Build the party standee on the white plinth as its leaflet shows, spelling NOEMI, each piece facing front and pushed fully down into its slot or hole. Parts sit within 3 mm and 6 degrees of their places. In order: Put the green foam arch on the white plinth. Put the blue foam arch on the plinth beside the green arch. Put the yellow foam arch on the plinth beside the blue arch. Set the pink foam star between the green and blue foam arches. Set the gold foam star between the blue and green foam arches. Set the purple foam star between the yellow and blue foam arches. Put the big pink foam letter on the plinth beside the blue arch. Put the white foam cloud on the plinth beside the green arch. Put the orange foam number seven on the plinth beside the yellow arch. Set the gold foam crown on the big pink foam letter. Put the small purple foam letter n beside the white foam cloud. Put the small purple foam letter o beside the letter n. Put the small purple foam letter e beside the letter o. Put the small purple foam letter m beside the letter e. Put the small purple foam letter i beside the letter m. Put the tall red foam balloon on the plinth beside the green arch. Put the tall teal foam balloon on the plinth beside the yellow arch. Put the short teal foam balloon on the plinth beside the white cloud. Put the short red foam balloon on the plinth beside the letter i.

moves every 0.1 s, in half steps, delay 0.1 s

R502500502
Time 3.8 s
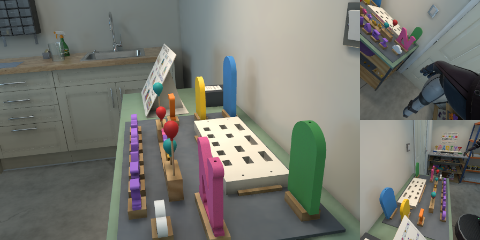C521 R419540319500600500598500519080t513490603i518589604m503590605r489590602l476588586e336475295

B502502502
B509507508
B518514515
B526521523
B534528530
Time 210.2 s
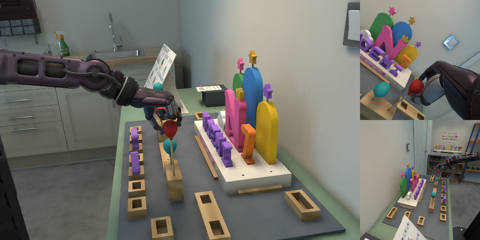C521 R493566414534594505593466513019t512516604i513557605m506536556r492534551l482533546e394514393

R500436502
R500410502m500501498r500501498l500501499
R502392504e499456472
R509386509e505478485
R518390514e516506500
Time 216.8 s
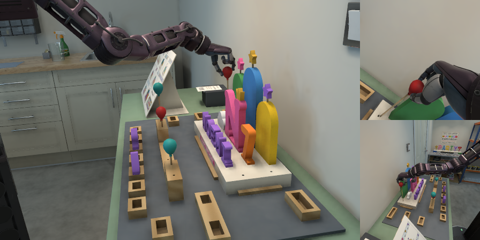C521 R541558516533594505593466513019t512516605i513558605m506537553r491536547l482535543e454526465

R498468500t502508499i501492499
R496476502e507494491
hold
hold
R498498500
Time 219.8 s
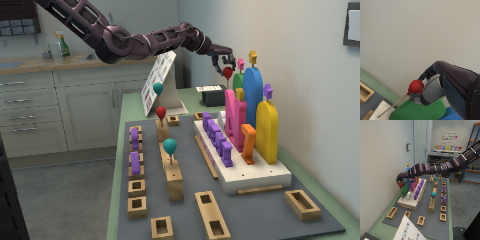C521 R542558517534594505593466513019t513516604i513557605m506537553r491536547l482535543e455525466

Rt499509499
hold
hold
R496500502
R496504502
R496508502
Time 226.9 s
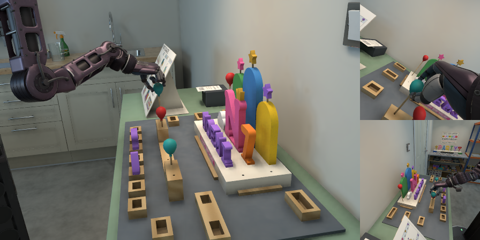C521 R479566507531593522593466513018t513518605i513560606m505537561r492534555l482533549e409542437

Rt501510498i501490498m500500497r500500498l500500498
Rr500500498
Rm500500497r500500498l501500498
Rr500500498
R500492502m500500498r500500498l500501498
R500480502m500500498r500500498l500500498
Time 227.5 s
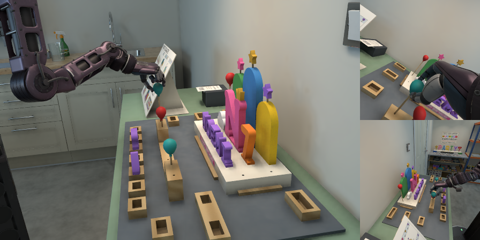C521 R479566508531593522593466513017t513518604i513559605m505537556r492533551l483533546e409542437

R500460502e516498496
R498440502m500501498r500501498l500501499
R498418502
R500402502e513506533
R507406505e519508544
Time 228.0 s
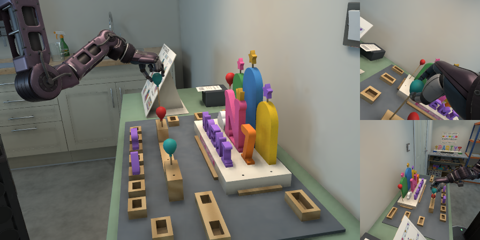C521 R479556507531593522593466513018t513518604i513559605m505538553r492534548l482534544e412542437

R517430510e528504543
R530460503r500501499l500500499e536498520
R544484479e520496504
R549496447e508496475
R548498417
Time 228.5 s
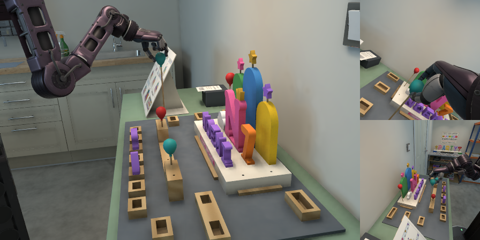C521 R485541507531593522593466513018t513518604i513559605m505538553r492535547l482535543e418543444

R546496399
R545494391
R547494391
R548494393
R547496391
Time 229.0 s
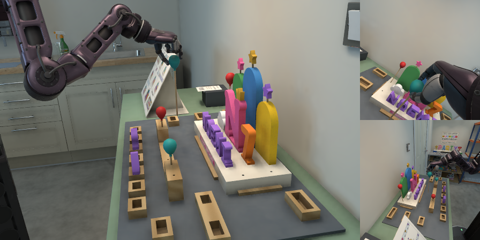C521 R497540484531593522593466513018t513518604i513559605m505538553r492535547l482535543e420538426

R547496391
R547496391
R548494393
R549494391
R550496393
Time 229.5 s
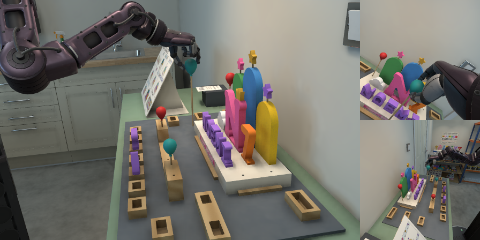C521 R507539460531593522593466513018t513518604i513559605m505538553r492535547l482535543e421526406

R554498396
R560500398
R571504406e542434462
R582508417e560432474
R594514436e578442494
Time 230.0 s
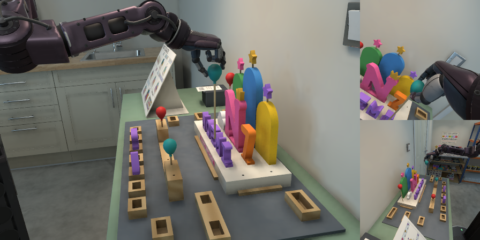C521 R523539432531592523593466513017t513518604i513558605m505538553r492535547l482535543e425512394

R604520459e594456519
R610526475e603476544
R609530485e604500572
R588534495
R555536505
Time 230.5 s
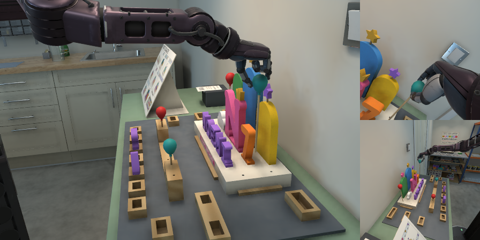C521 R545543421531592523593466513017t513518604i513558605m505538553r492535547l482535543e447503400

R523532510
R505524510
R497514506
hold
hold
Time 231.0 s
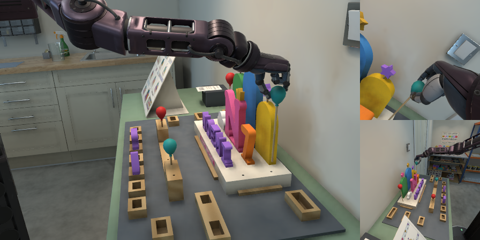C521 R555551420531592522593466513017t513518604i513558605m505538553r492535547l482535543e455506411

R498498504
hold
hold
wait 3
R496496502
R494496503
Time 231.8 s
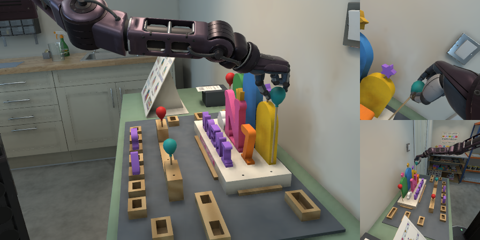C521 R555551421531593522593466513017t513518604i513558605m505538553r492535547l482535543e455507411

hold
hold
hold
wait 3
R500506502
R500514502
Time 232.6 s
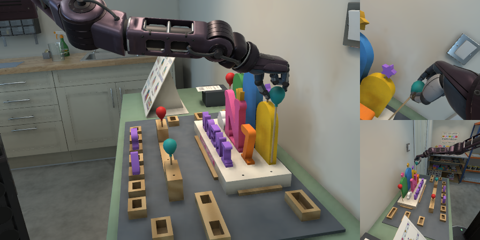C521 R555551421531593522593466513017t513518604i513558605m505538553r492535547l482535543e455507411

R500522502
R498520502
R498518502
R496512502
R496506504
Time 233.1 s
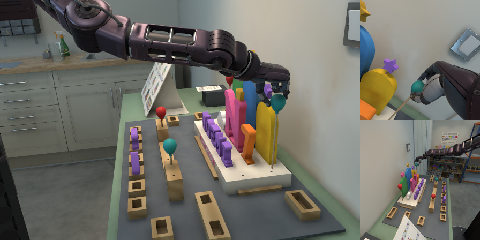C521 R556556420531593522593466513017t513518604i513558605m505538553r492535547l482535543e456508414

hold
hold
hold
R496502500
R496504500
R496506500
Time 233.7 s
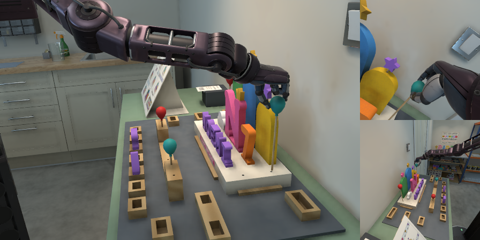C521 R555557420531593522593466513017t513518604i513558605m505538553r492535547l482535543e456509415

R496504502
hold
hold
R498498502
hold
hold
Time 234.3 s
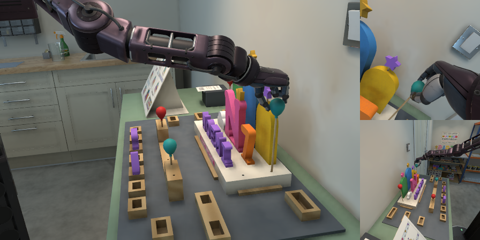C521 R555558420531593522593466513017t513518604i513558605m505538553r492535547l482535543e457509416

R496498502
R494500505498500500500
R495502509496500498500
R495504509
R495506507498500498500
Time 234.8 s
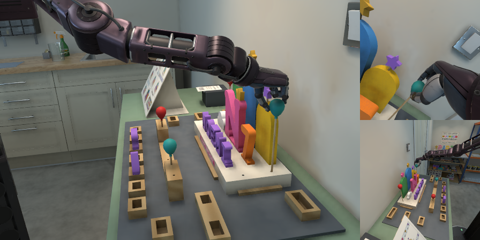C521 R555559421531593521593466514017t513518604i513558605m505538553r492535547l482535543e457509416

R494508505
R496510504
R496510502
R496510502
R496508502
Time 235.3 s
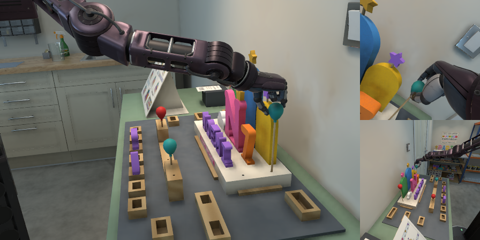C521 R555561421532593520593465514017t513518604i513558605m505538553r492535547l482535543e456511417

R498508502
R498506502
hold
Rt499509499i501490498r499501500
hold
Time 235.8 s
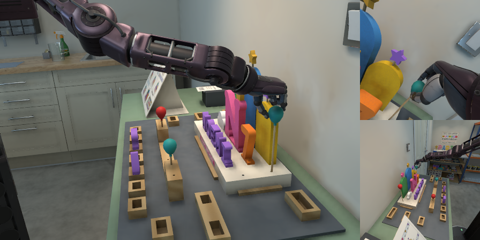C521 R555563422532593520593465514017t513518604i513558605m505538553r492535547l482535543e457511419

hold
R496496502t500507499i501492498
R496494502t500502500i500497500
Rt500499500i500501500
R498494502t500497500i500503500
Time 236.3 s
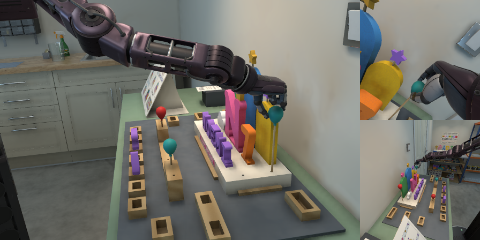C521 R555563421532593520593465514018t512518605i512559606m505538553r491536547l482535543e457511419

Rt500495500i500505500
R496496502t501491500i501510500m500499504r501498502l500499503
Rt501494500m500500505r501497503
Ri500505500m500500505r500500504l501499505
Rm500500505r500500503l501499503
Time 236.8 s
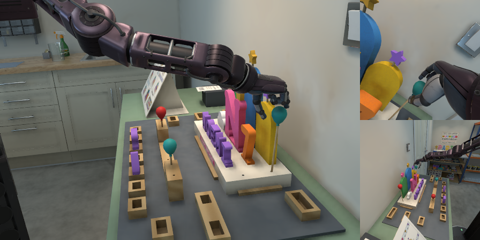C521 R555563422532593520593465514031t513509605i513569606m505537557r492534549l481534545e457511418

Rm500499504r500500502
R496490502t500499500m500499503r500500502l500500501
R496476502m500500502r500500502l500500501
R496454502l500500501
R492430503498498500500r500500502l500500501
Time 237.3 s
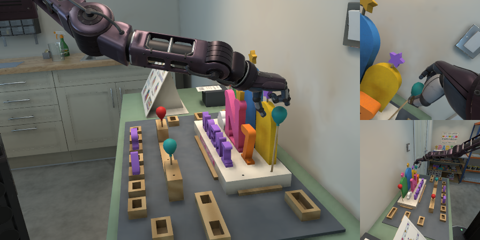C521 R555560422532593520593465514032t513509605i512570606m505537562r492534553l482533548e456511417

R480424506498496500500l500500501
R467438509498494502500r500500502l500500501
R449472517496490502500e462472443
R436510521494486503500
R422538524492480505500
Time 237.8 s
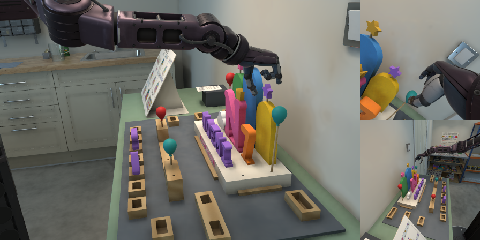C521 R550548423530593519592466518032t513509605i512570606m505537562r492534555l482533550e450504403

R408550523491476507500
R400544520489472507500
R389534517489470507500
R387522511489470507500
R384520510487470507500
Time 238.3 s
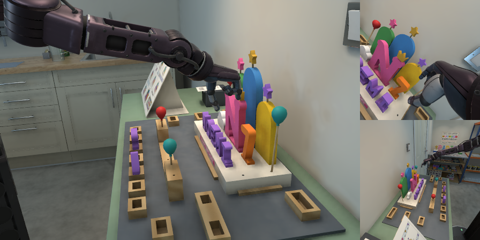C521 R525558427522596516587474541032t513509605i512570606m505537562r492534556l482533550e437502393

R386526505489472507500
R390536503490476505500
R398546500492482505500
R407554499494488503500
R428552501496492502500
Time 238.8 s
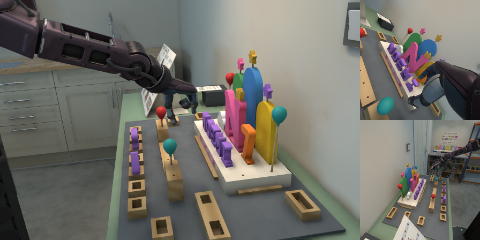C521 R499566427515598511578481559032t513509605i512570606m505537562r492534556l482533550e420500386

R456546502
R480536504
R496526502
R500514502
hold
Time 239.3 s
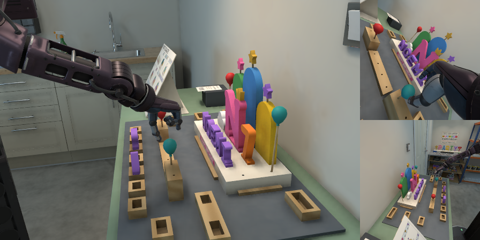C521 R491575427514598511577482561032t513509605i512570606m505537562r492534556l482533550e413504387

R498500504
hold
hold
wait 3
R502500502
hold
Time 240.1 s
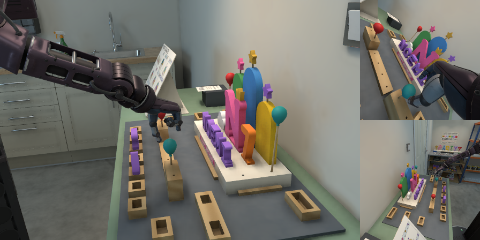C521 R491576427514598511577483561032t513509605i512570606m505537562r492534556l482533550e413505387

R502500504
hold
hold
hold
R498506504t500504500i500496500
R499514506
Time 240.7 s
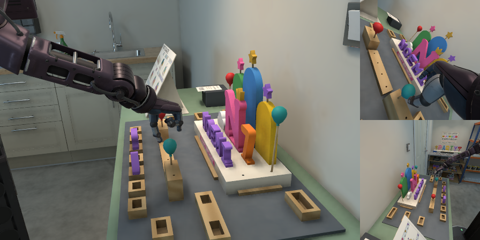C521 R491576427514598511577483561032t513509605i512570606m505537562r492534556l482533550e414505387

R499526506t500504500i501495500
R501534506500502502500t500504500i501494500
R500532504t500504500i500494500
R498524504t500504500i500494500
R498512502t500505500i500494500
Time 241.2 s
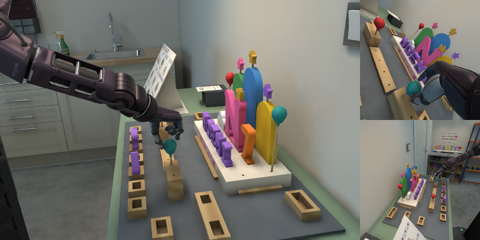C521 R491581427513599511578483561024t513513605i513563606m505537562r492534556l482533550e414509390

Rt500505500i500498500
Rt500504499i500495499
R500500504500500500500t500508498i501490497m500500497r500500498l501500498
Rt500508498i501489497
Rt500511498i501489497r500500497
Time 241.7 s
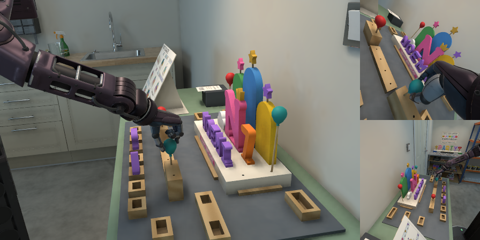C521 R491584427513599511578483561019t513516605i513559606m505537562r492534555l482533549e414511391

Rt501511498i501490498m500500497l500500498
Rr500500498
Rm500500497r500500498l500500498
hold
Rm500500498r500500498l500501498
R498492502
R498480502m500500498r500500498l500501498
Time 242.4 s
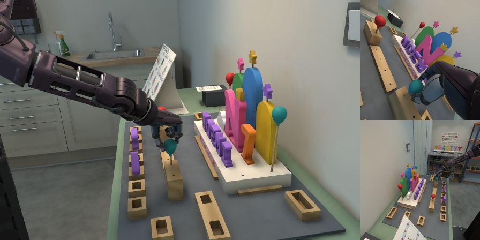C521 R491584428513599511578483561018t513517604i513558605m505537556r492534551l482533545e414511391

R500460502
R500438502
R500416504m500501498r500501499l500501499
R501398506e487448471
R503394512e477478486
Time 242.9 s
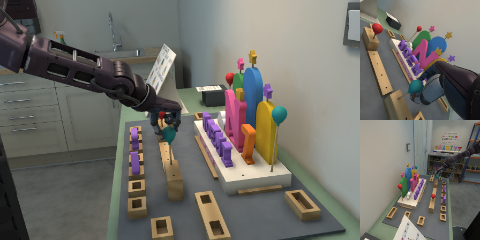C521 R491573427513598511578483561019t513517604i513558605m505537554r492534549l482534543e414503386

R508408517r499501499e474508501
R517438526e495524511
R528480535e524526516
R536512555
R538530577
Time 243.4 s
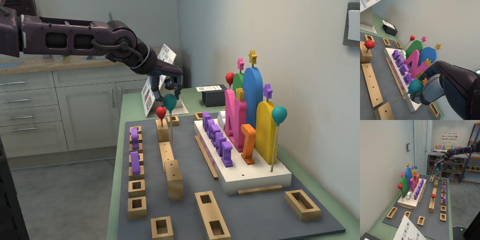C521 R493555430514598511578483561019t513517604i513558605m505538552r491535547l482535543e411503386

R534526599
R527510612
R522492618
R518482621
R516478621
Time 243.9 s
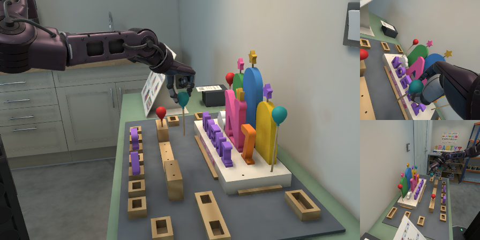C521 R501560451513599511578483561019t513517604i513558605m505538552r491535547l482535543e424515396

R518476619
R522478618e551546587
R526484616e550542596
R532490617
R539498613
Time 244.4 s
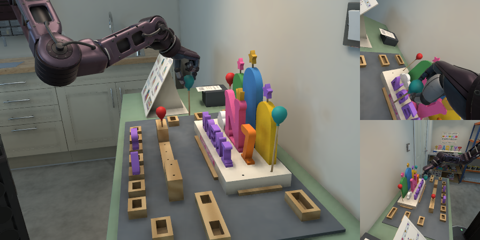C521 R506555479513599511578483561019t513517604i513558605m505538552r491535547l482535543e437526416

R547508610
R553520605
R552536593
R544552578
R530558555
